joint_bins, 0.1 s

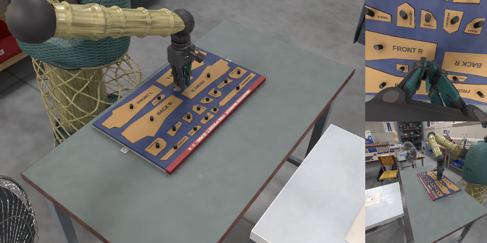R joints 126 39 56 128 -73 -66 91, 557 -100 50, 1 0 -100, -23 -97 0, 11. Torso joints 492. Base. Camera 1214 -1046 996, -40 58 -71, 83 56 -1

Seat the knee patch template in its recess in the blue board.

128 128 128 128 127 129 129 0 128 128 128 128
